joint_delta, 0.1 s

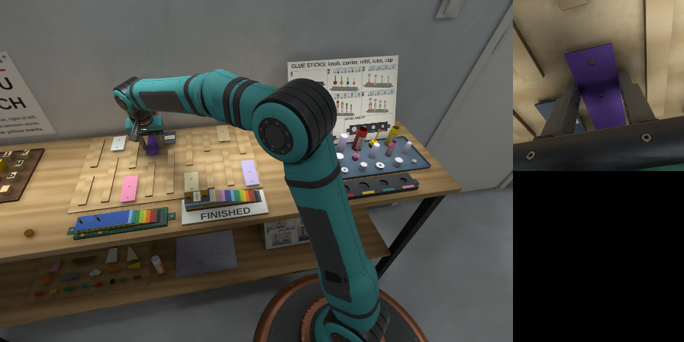R joints -37 22 87 -7 63 45, 742 480 805, 17 -1 -98, 8 100 0, 43. Camera -89 344 1448, 67 -21 -71, -27 -96 2

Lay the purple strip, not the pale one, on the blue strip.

R498497495499511512495
